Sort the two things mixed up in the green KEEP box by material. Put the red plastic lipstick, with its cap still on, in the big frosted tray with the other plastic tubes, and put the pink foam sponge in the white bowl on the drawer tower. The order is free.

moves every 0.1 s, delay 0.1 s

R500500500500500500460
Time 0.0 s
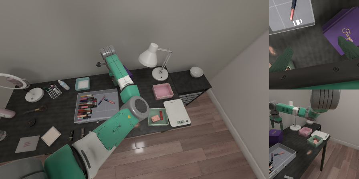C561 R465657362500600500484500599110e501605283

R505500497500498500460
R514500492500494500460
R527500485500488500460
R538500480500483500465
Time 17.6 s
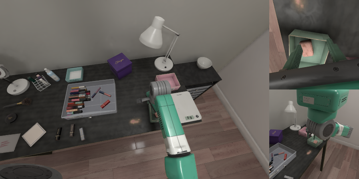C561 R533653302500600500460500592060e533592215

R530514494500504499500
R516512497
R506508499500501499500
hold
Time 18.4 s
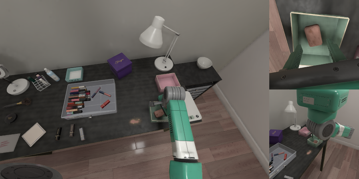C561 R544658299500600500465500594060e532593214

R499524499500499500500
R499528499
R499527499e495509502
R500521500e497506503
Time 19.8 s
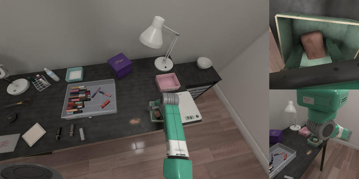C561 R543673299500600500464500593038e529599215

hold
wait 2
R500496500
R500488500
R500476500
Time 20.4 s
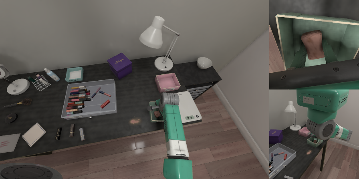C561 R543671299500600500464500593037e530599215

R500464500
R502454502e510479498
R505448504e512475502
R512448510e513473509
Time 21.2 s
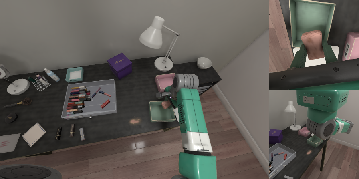C561 R554641308500600500464500593037e537583223

R544494535e504484546
R545498536
R545500535
R544500534
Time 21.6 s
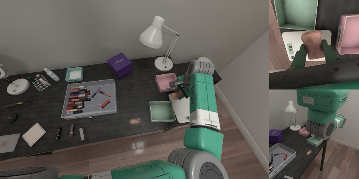C561 R571639321499600500464500593037e537577242

R541500532
R534501526
R526500519
R516501511
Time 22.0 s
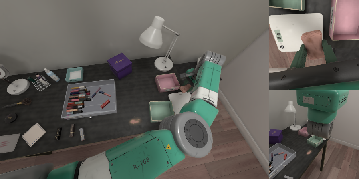C561 R584639331499600500464500593037e532573263

R508501505
hold
hold
hold
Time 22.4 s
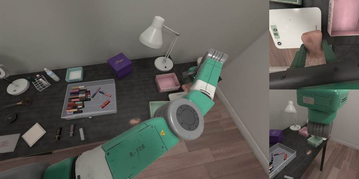C561 R586639333500600500464500593037e530572267

hold
B502500501
B507500504
B512500507
B518500510
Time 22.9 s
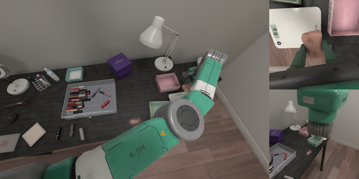C561 R586639333500600500464500593037e531572267

B523500513
B528500516
B533500519
B538499522
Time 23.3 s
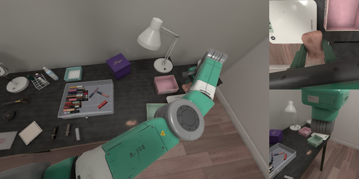C561 R586639332500600500464500593037e532572268

B542498525
B546498527
B551497529
B555495530
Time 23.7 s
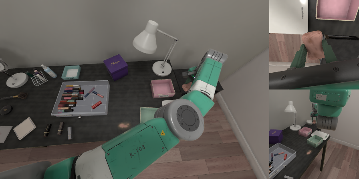C561 R586639332500600500464500593037e530572267

B559493533
B562491535
B566489537
B568487538
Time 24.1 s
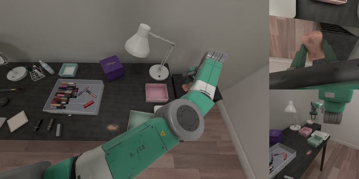C561 R586639333500600500464500593037e533572268

B570485539
B573483541
B574480542
B574477542
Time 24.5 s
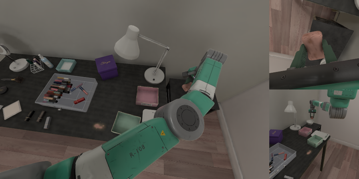C561 R586639333500600500464500593037e533572267

B574474542
B574472542
B572471542
B572469542
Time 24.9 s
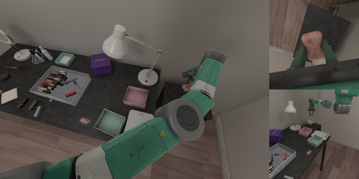C561 R586639332500600500464500593037e530572267

B570466542
B567465541
B563464540
B560464539
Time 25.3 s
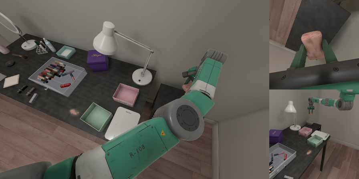C561 R586639332500600500464500593037e530572267

B557464537
B554463536
B550463534
B547465532
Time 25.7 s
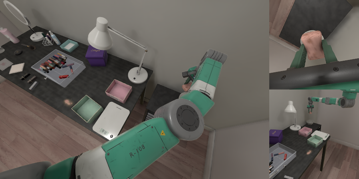C561 R586639332500600500464500593037e532572266

B543467531
B538468529
B533470525
B530472523
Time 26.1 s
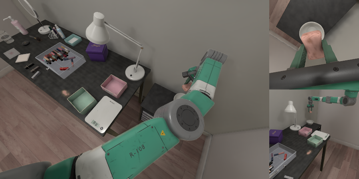C561 R586639333500600500464500593037e532572266

B526476520
B522479518
B518482515
B514485512
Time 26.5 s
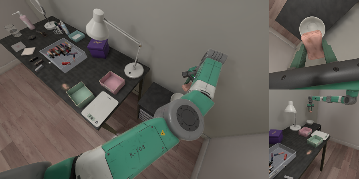C561 R586639333500600500464500593037e531572266

B511489509
B507493506
B503496503
hold
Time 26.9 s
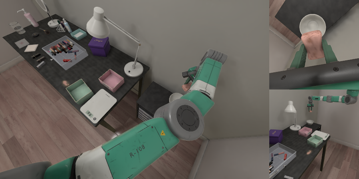C561 R586639333500600500464500593037e530572267

hold
hold
hold
hold
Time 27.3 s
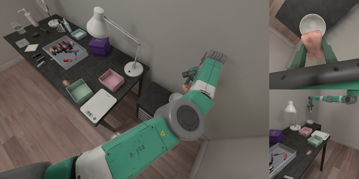C561 R586639333500600500464500593037e530572267

R500502500
R500506500e500506500
R500512500e500512500
R500518500e500519500
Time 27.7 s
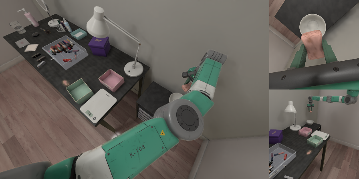C561 R586639332500600500464500593037e530572267

R500523500e500523500
R500528500e499527501
R500530500e499527501
R500529500e499527501
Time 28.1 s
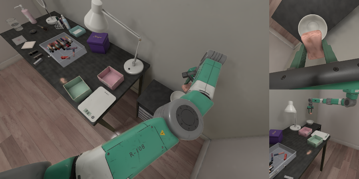C561 R586640332500600500464500593037e530573267

R500526500e500525500
R500524500e500525500
R500522500e500523500
R500522500e500522500
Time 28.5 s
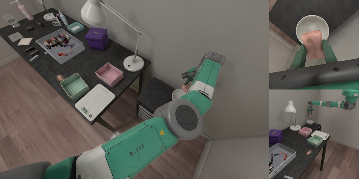C561 R586641332500600500464500593037e530573267

R500523500e500522500
R500523500e500523500
R500521500e500522500
R500520501e500521500
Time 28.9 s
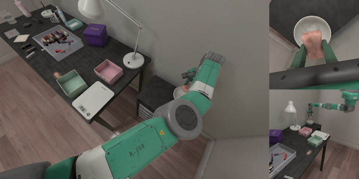C561 R586641332500600500464500593037e530573267

R500523500e500523500
R500524500e500523500
R500523500e500523499
R500524500e500524500
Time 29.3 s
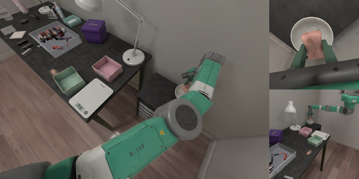C561 R586641332500600500464500593037e530573267

R500523500e500524500
R500522500e500522500
R500521500e501522499
R500518500e502521498
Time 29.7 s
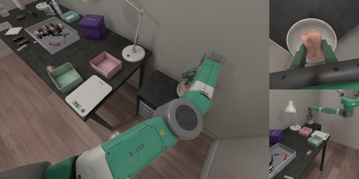C561 R586641332500600500464500593037e530572267

R500514500e502517498
R500507500e501510499
hold
R500501500
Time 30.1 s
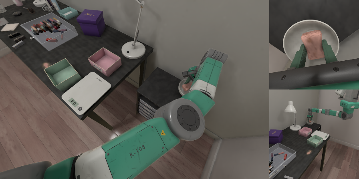C561 R586638333500600500464500593037e530572267

hold
hold
hold
R504507499501500499500
R508514497502500498500
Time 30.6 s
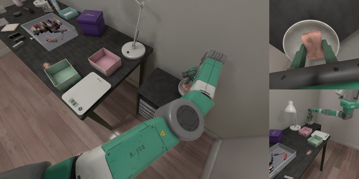C561 R586639333500600500464500593037e530572267

R511523496502500497500
R511528496503500496500
R508528499503500496500
R504523499503500496500
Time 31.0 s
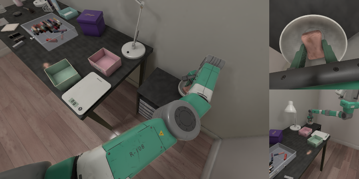C561 R590648331504600503464499593037e529577266

R502518500502500497500
R501514500
R500509501501500499500
hold
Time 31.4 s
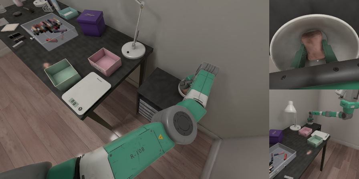C561 R591654331507600505464498593037e529580265

hold
hold
hold
R500500500
hold
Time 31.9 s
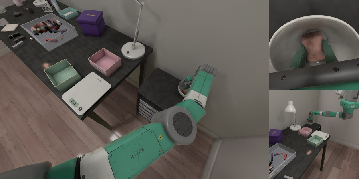C561 R591654331508600506464497593037e529580264

hold
R499501500
R500500500
hold
hold
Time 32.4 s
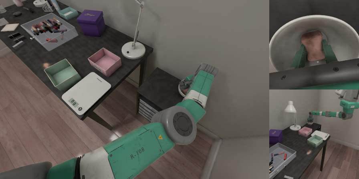C561 R591654331508600506464497593037e529580265

hold
hold
R499501500500500500513
hold
hold
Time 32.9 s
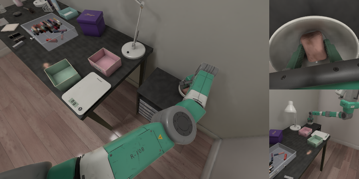C561 R591654331508600506464497593050e529580264

hold
R499497499
R498489498
R497475498
R497460497
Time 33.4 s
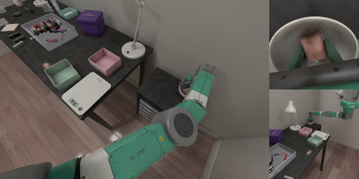C561 R590651331508600506464497593050e531579261

R496451497
R496449496
R496455497e509479489
R497465498
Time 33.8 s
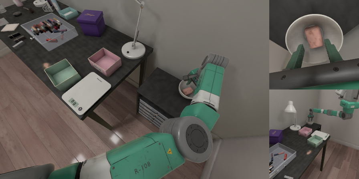C561 R589636330508599506464497593050e534574256

R498479499
R499491500
hold
R500500500
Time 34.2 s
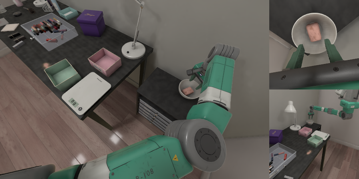C561 R588626330508600506464497593050e536569254

hold
hold
hold
hold
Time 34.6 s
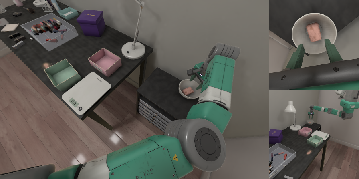C561 R588626330508600506464497593050e536569254

hold
hold
hold
hold
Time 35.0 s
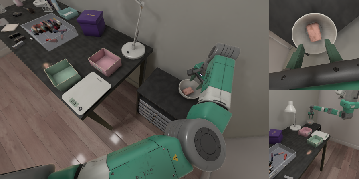C561 R588626330508600506464497593050e536569254

done
